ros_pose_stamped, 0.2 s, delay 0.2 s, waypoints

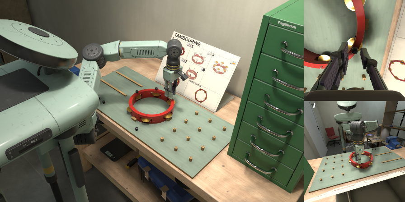R 728 -33 93, 0 0 -100, 100 1 0, 26. Base. Camera -160 -754 929, 57 55 -62, 70 -71 1
pose: {position: {x: 0.7280, y: -0.0327, z: 0.0925}, orientation: {x: 0.704, y: 0.710, z: 0.001, w: 0.002}}
gripper: {position: 0.0261}
base: {forward: 0.0000, left: 0.0000, turn_left: 0.000}

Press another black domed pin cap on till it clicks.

pose: {position: {x: 0.6792, y: 0.0303, z: 0.1016}, orientation: {x: 0.706, y: 0.708, z: 0.004, w: 0.002}}
base: {forward: -0.0007, left: 0.0001, turn_left: 0.000}
